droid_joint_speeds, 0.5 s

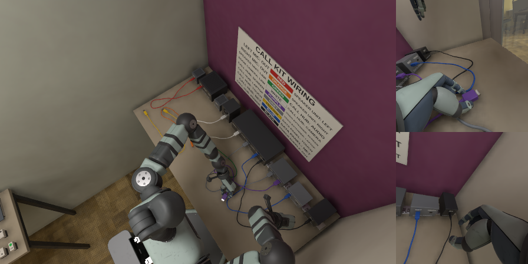R joints 137 9 32 128 54 16 61, 477 -183 207, 17 16 -97, 71 -71 1, 17, tips 12 19 104, 13 60 105, 6 37 63, -8 34 56. L joints 93 30 31 103 -7 -15 -75, 345 62 15, -45 -21 -87, -43 90 0, 7, tips 13 -25 104, 13 -53 105, 6 -37 53, -9 -35 48. Torso joints 808. Base. Camera 181 -154 1411, 16 39 -91, 84 -54 -9

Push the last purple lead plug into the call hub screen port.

[0.00, 0.00, 0.00, 0.00, 0.00, 0.00, 0.00, 0.79, 0.000, 0.000, 0.000, 0.000, 0.000, 0.000, 0.000, 0.000, 0.000, 0.000, 0.000, 0.000, 0.37, 0.13, 0.05, 0.34, 0.22, 0.30, 0.54, 1.00, 0.000, 0.000, 0.000, 0.000, 0.000, 0.000, 0.000, -0.001, -0.002, 0.000, -0.002, -0.002, 0.000, 0.000, 0.000, 0.000]
